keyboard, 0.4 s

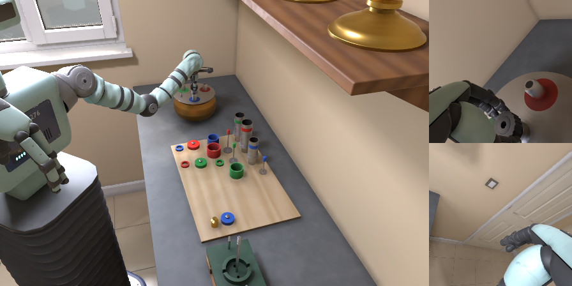R -237 288 312, 0 100 0, 91 0 -42, 81, tips 13 -10 103, 18 89 104, 3 90 105. L -99 769 1421, 0 100 0, 20 1 -98, 28, tips 13 -19 105, 20 -59 106, 5 -60 105. Base. Camera 920, 0 62 79, 100 0 0

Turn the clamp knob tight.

L> k1 e48 x15 thumb -1 5 1 index 0 -3 0 middle 0 -3 1
